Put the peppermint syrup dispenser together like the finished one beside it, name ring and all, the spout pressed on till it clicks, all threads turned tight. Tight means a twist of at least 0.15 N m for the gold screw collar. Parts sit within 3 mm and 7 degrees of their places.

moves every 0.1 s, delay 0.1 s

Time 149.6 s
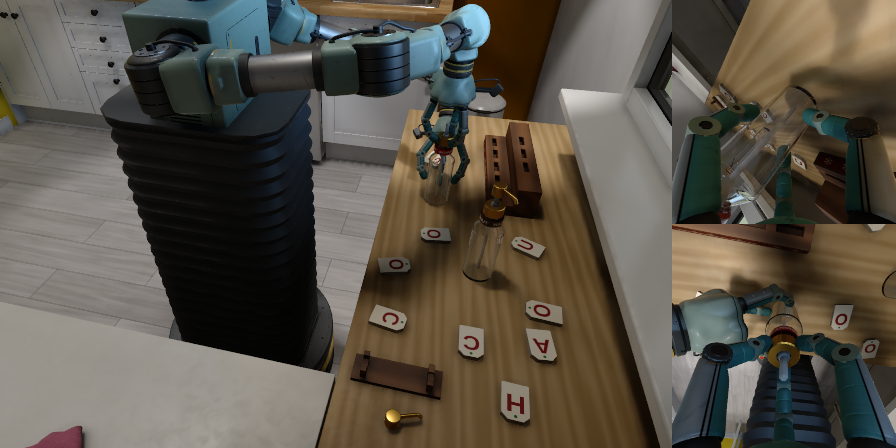C540 R565630478500600500435500424031t500476646i520512646m480511646e517567425 L566661482480572434521569569058t500532645i534480646m465480646e530615573

R498498499499574501500 Li479503495
R498498499499574500500 Lm522504494
R498499499499574500500
R498499499500574500500
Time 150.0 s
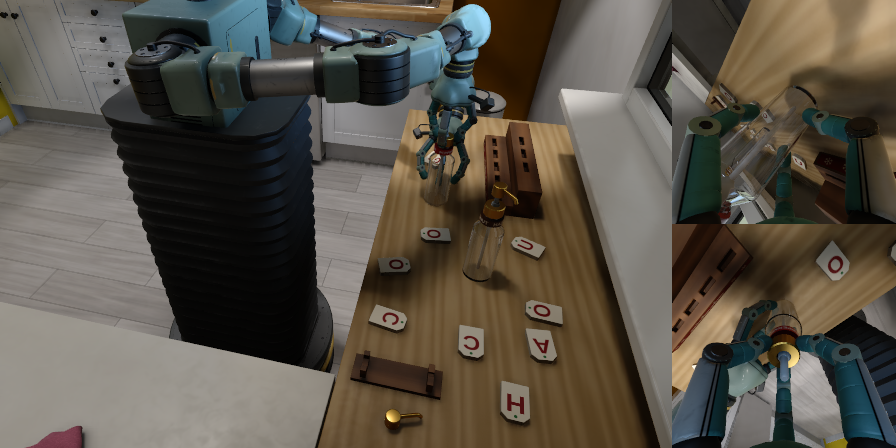C540 R565630478499600500400499501031t500476646i520512646m480511646e518570425 L566661482480572434521569569059t500532645i534480646m465480646e530615573

R498498499500575500500
R498498499500575500500e502515504
R498498499499575500500
R498499499500574500500
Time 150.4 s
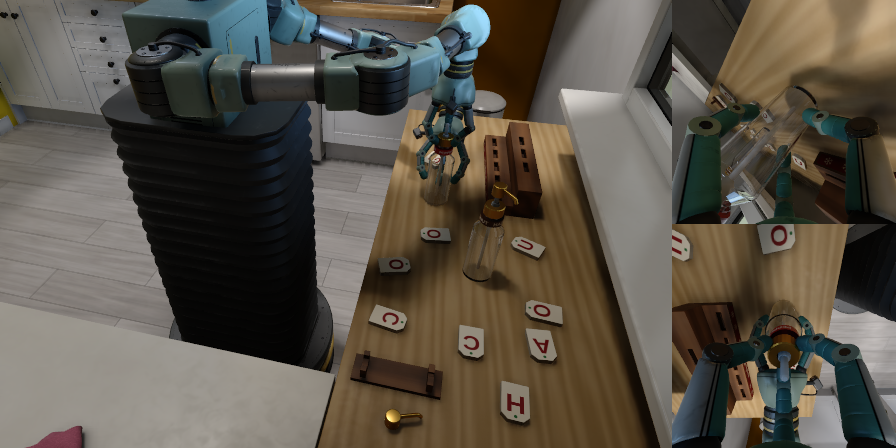C540 R565630478500600500437500578031t500477646i520512646m480511646e518574425 L566660482480572434521569569059t500532645i534480646m465480646e530615573

R498499499500574500500
R498499499500574500500
R498498499500574501500
R499499500500574501500
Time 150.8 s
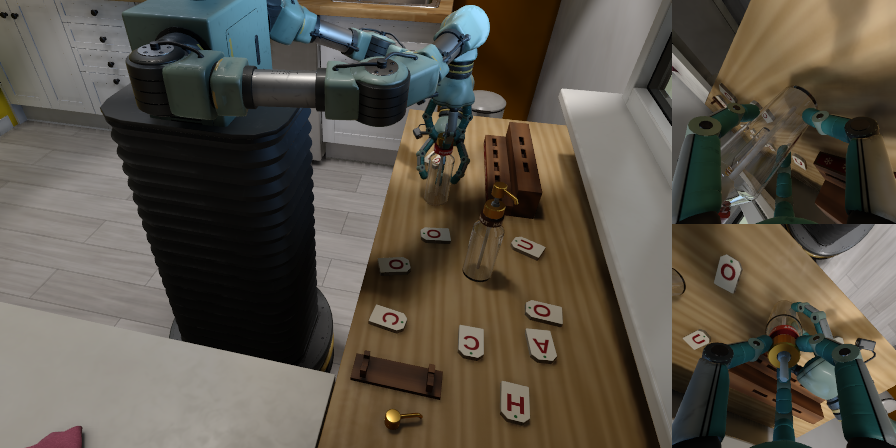C540 R565630478500600500519500598031t500477646i520512646m480511646e518579425 L566660482480572434521569569059t500532645i535480646m465480646e530614573

R499498499500569500500
R498498499499558500500e500515508
R498498499500541500500t500507497i490494496m509495496 Lm521504494
Rt500501500i499499500m501499500
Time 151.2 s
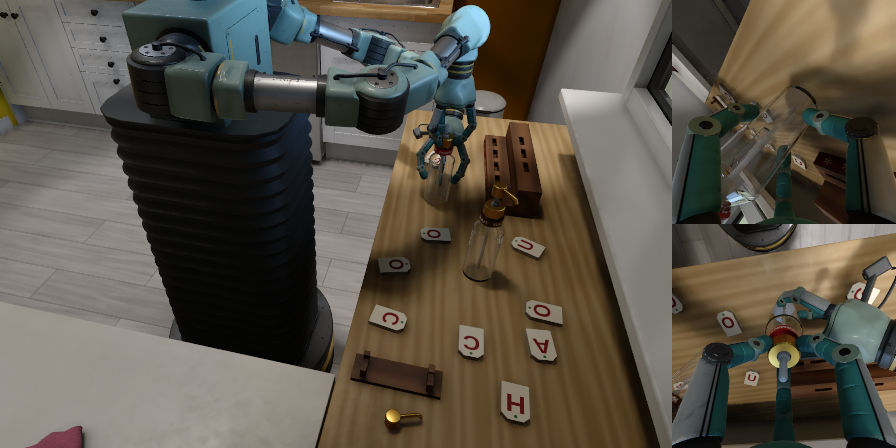C540 R565631478500600500582500557031t500477646i520512646m480511646e518583426 L566661482480572434521569569059t500532645i535480646m465480646e530614573

Rt500499500i501501500m499501500
R498498499t500497500i502501500m498501500
Rt500496499i502502499m497501499
Rt500494500i505503500m495502500
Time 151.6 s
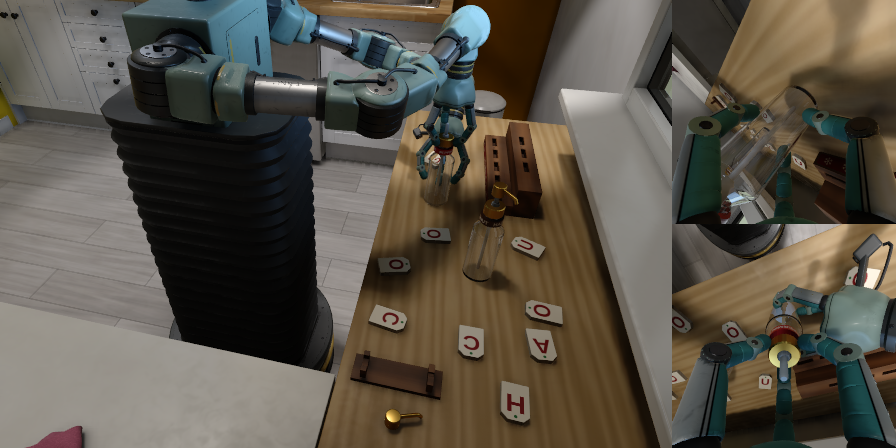C540 R565630478499600501589500546036t500474646i522514647m478513646e518585427 L566661482480572434521569569059t500532645i534480646m465480646e530615573

Rm496502500
hold
R498498499500495500500i502500500m498501500
R498498499500484500500m499501500
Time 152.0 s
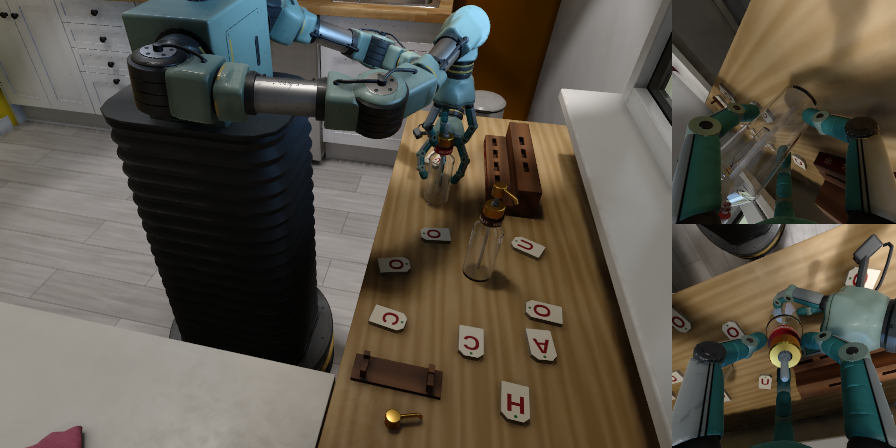C540 R565630478499600501588500547046t500469646i526516647m474515646e518585427 L566660482480572434521569569059t500532645i534480646m465480646e530615573

R498498499500469500500
R499499499500453499500
R499499499500442499500 Lt500499499
R499499499500435500500
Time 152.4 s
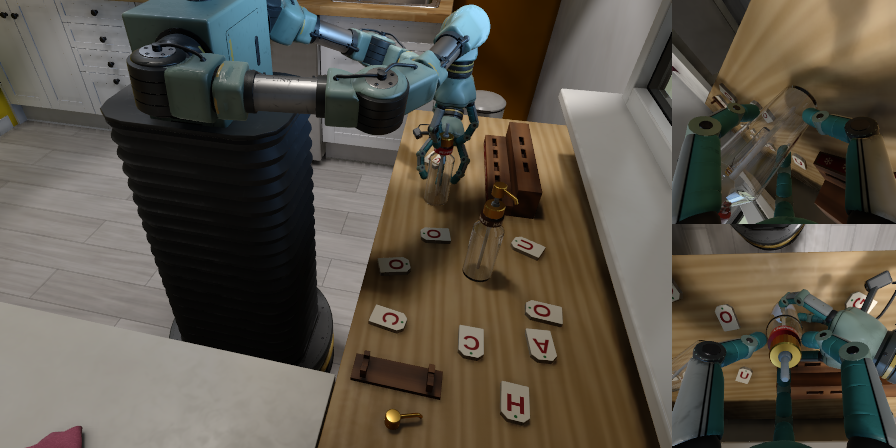C540 R565630478500600500564500576047t500469646i527516647m473515646e518583426 L566660482480572434521569569059t500532645i534480646m465480646e530615573

R498498499500433500500
R498498499501433500500
R498498499501433500500
R499499499501433500500
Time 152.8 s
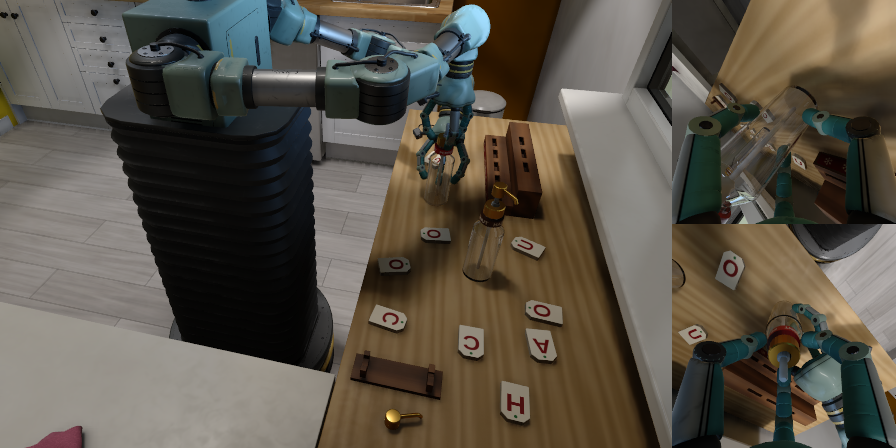C540 R565630478499600500492500600047t500469646i527516647m473515646e518578425 L566661482480572434521569569058t500532645i534480646m465480646e530615573

R499499499500433500500 Li478503494
R498499500500433500500
R498498500501433499500 Li479503494
R498498500501433500500
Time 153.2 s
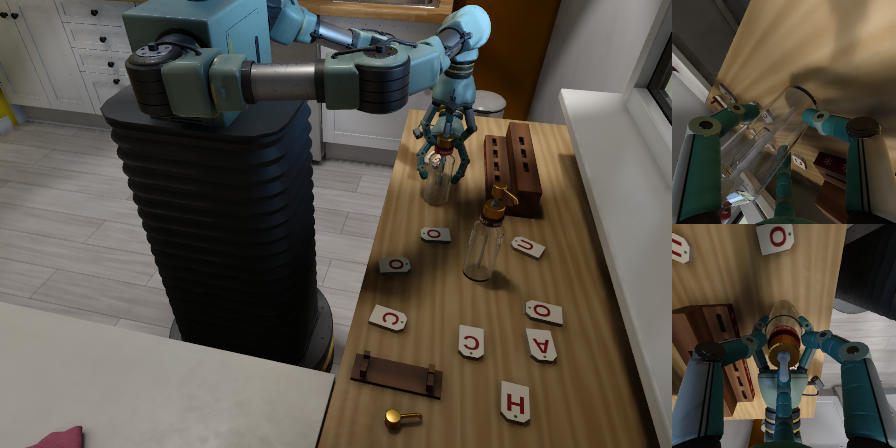C540 R565630478499600500423499564047t500469646i527516647m473515646e518574425 L566661482480572434520569569058t500532645i534480646m465480646e530615573

R498498499501438500500t500507500i493496500m506497500e499495501
R498499499500448500500t500511500i489494500m510494500
R498499499500463499500t500511500m510494500
R499499499500479499500t500504498i494497497m505497498
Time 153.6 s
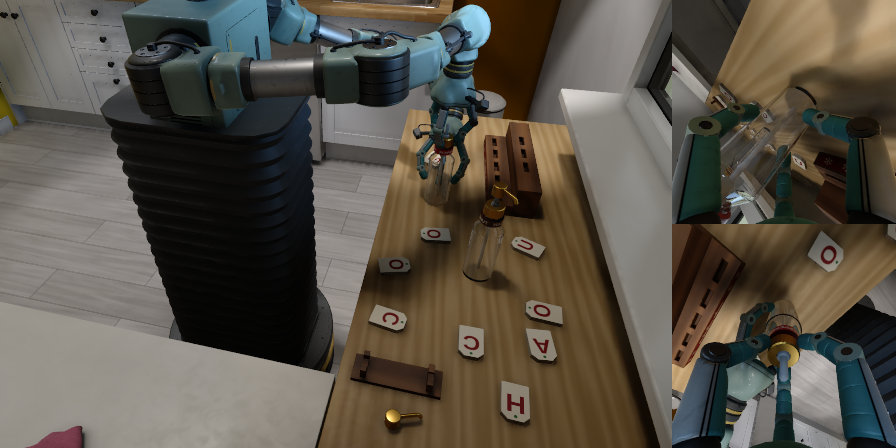C540 R565630478499600500400499500033t500475647i521512647m478512647e518571425 L566661482480572434521569569058t500532645i534480646m465480646e530615573

R498500499t500511494i486491491m515492491
R498502499t500519489i476485483m525486483
R498502499t500521489i475484483m527485483
Rt500519491i478486486m524487486
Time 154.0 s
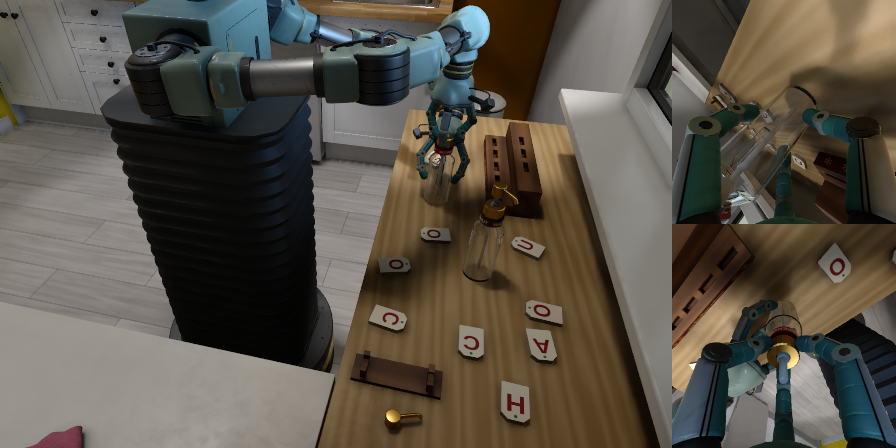C540 R565631478500600500401500487030t500477645i519511645m479511645e518570425 L566661482480572434521569569058t500532645i534480646m465480646e530615573

Rt500515493i482489490m519490490
Rt500517492i480488488m522488488
Rt500519491i477486486m524487486
Rt500520490i476485485m526486485
R498500499500508500500
R498500499500524500500
R498500499500539501500m525486485
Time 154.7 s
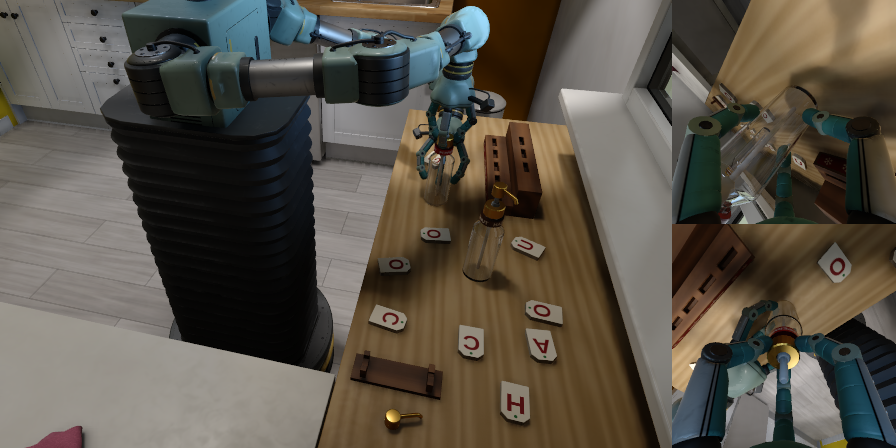C540 R565631478500600500401500489030t500477645i519511645m480511645e518571425 L566661482480572434521569569058t500532645i534480646m465480646e530615573

R498500499500549501500
R498501499500552500500 Lt500500501i479503495
R498501499500553500500
R498500499500552500500e502513504
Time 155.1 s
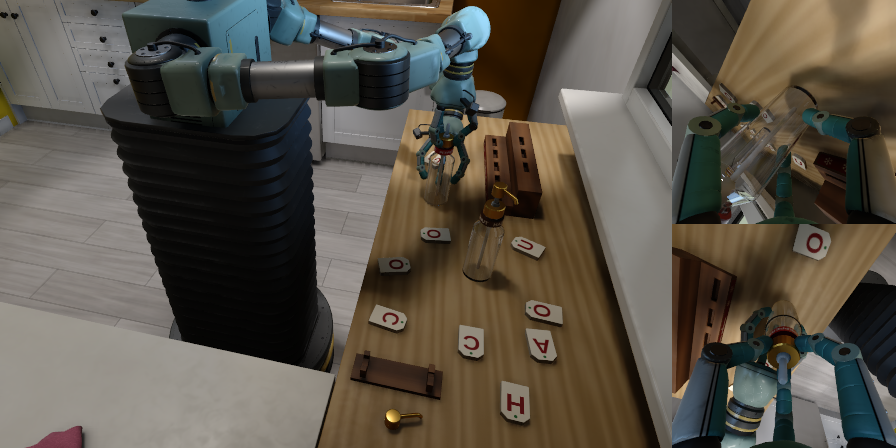C540 R565631478499600500407499538030t500477645i519511645m480512645e518572425 L566661482480572434521569569059t500532645i534480646m465480646e530615573

R498500499500552500500
R498500499500552500500
R499500499500552500500t500518492i478487487m522486487 Lm522505494
R498500499500548501500t500520490i476486485m525485485
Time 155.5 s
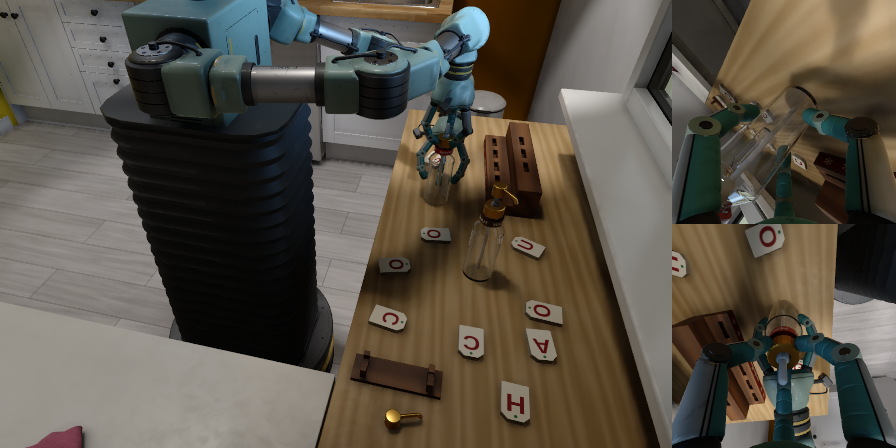C540 R565631478500600500446500584030t500477645i519511645m480512645e518576425 L566661482480572434521569569059t500532645i534480646m465480646e530614573

R498500499500540501500
R499500499500532500500 Lm521504494
R499500499499528500500 Lm522505494
R498500499499526500500
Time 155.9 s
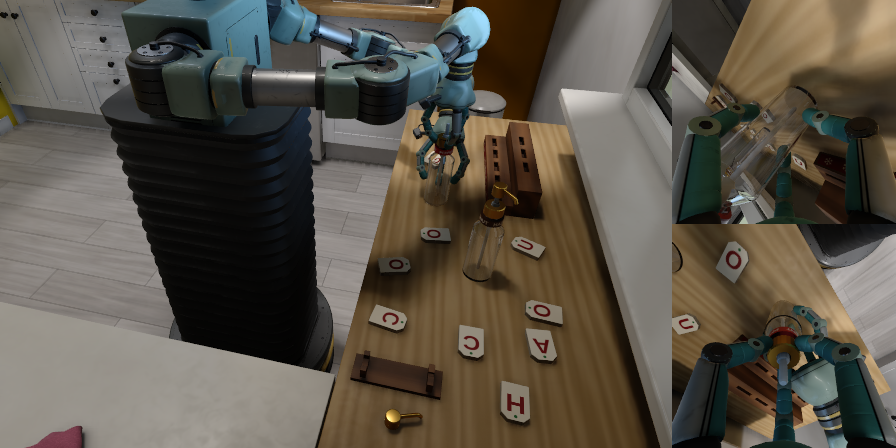C540 R565631478499600501493499600030t500477645i520510645m480512645e518578425 L566661482480572434521569569059t500532645i534480646m465480646e530614573

R498500499500526500500i473487484m522483485
R498500499500526500500 Lt500499499
R498500499500526500500i471490484m519481486
R498501499500523500500 Li479501495m521507493
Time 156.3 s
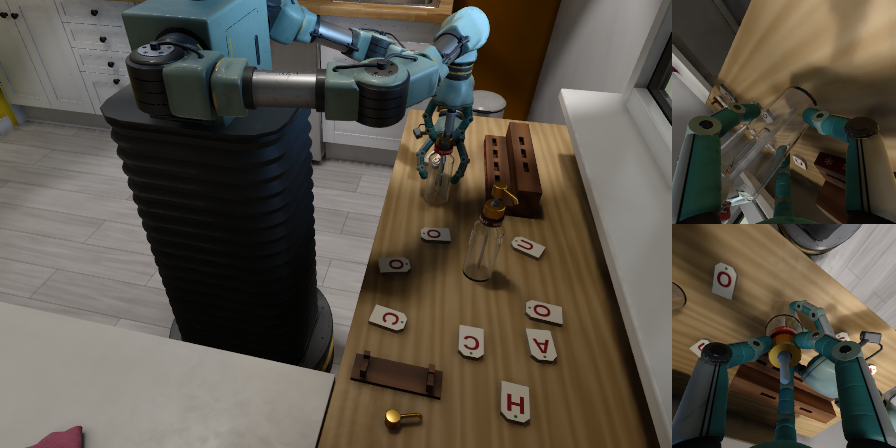C540 R565631478500600500523500597030t500477645i523508645m484514644e518579425 L566660482480572434521569569059t500532645i534482646m465478646e530614573

R498501499500518500500i469492484m517479487 Li480499496
R499499499500498500500 L499498499500500500500m521509493
Ri468494484m516476487 Lm522511493
Li480498496
